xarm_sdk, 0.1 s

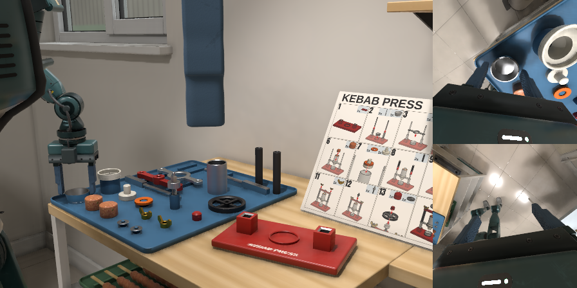R 377 -325 382, 0 0 -100, 0 -100 0, 110. L 56 507 36, 0 0 -100, 100 -4 0, 68. Base. Camera 376 -652 425, 3 97 -24, 100 -3 -2
right.set_servo_cartesian([377.5, -325.1, 382.1, -180.0, 0.0, -0.1])
right.set_gripper_position(850)
left.set_servo_cartesian([55.6, 507.2, 35.9, -179.9, 0.3, 87.7])
left.set_gripper_position(523)
base.move(0.0, 0.0, 0.0)

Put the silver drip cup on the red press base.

right.set_servo_cartesian([377.7, -325.1, 382.4, -180.0, 0.0, -0.1])
left.set_servo_cartesian([55.4, 506.7, 28.6, -179.9, 0.3, 87.7])
